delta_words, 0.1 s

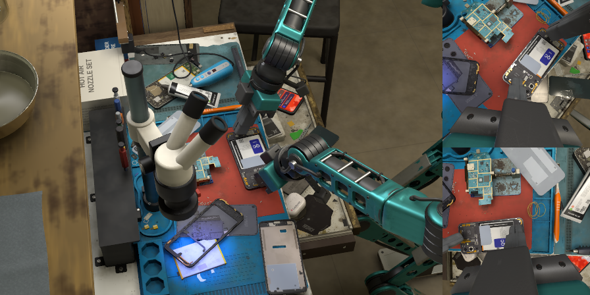R 17 1155 1004, -38 91 -14, -35 0 94, 1. L 58 1166 873, -37 85 38, 72 0 69, 0. Camera 1192, -2 77 63, 100 2 0

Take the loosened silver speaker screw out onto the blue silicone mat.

R away 3 tipaway 0 close 1 L down 3 tipaway 0
